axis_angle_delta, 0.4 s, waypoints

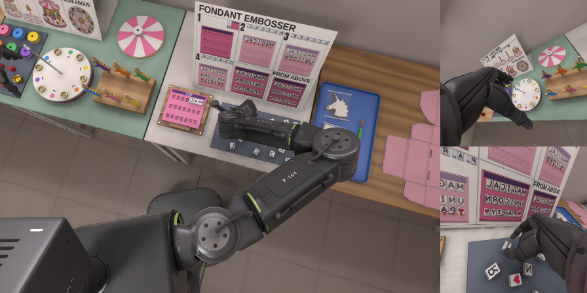R 432 -351 42, 23 12 -97, 45 -90 -1, 13, tips 12 22 104, 13 57 105, 6 37 62, -8 34 55, -18 33 50. L 510 204 350, 0 0 -100, -100 0 0, 81, tips 13 10 103, 18 -89 104, 3 -90 105, -11 -90 102, -24 -88 86. Base. Camera 140 -239 909, 20 -2 -98, -17 -99 -1

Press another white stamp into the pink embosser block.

right position: 0.0 0.0 -1.6; gripper: 1.2; thumb: 0.0 0.1 0.0; index: 0.0 0.0 0.0; middle: 0.0 0.0 0.0; ring: 0.0 0.0 -0.1; little: 0.0 0.0 0.0
left position: 0.0 0.1 0.0
base: 0.0 0.0 0.0
